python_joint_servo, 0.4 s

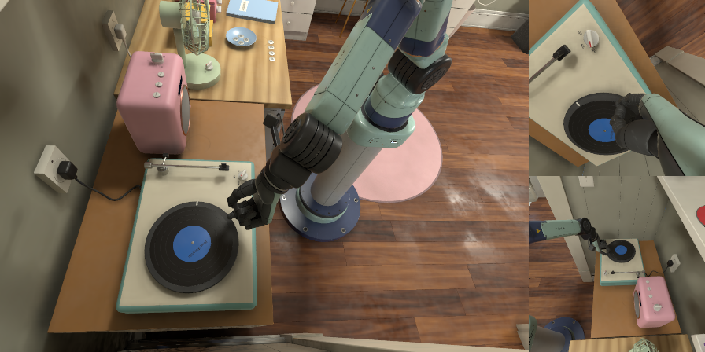R joints 63 36 25 87 -44 36 -119, 440 -530 155, 28 -88 -37, -2 38 -92, 0, tips 33 78 94, 29 110 121, 5 40 64, -10 37 59, -22 37 55. Camera 648 -505 671, -49 11 -86, 3 99 11
arm.servo_j([1.094, 0.637, 0.429, 1.511, -0.764, 0.631, -2.085])
arm.gripper.move(0.000)
arm.move_thumb(0.033, 0.078, 0.094)
arm.move_index(0.029, 0.110, 0.121)
arm.move_middle(0.005, 0.040, 0.064)
arm.move_ring(-0.010, 0.037, 0.059)
arm.move_little(-0.022, 0.037, 0.055)

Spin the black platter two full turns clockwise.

arm.servo_j([1.082, 0.653, 0.409, 1.525, -0.784, 0.602, -2.060])
arm.move_thumb(0.032, 0.078, 0.094)
arm.move_middle(0.005, 0.041, 0.064)
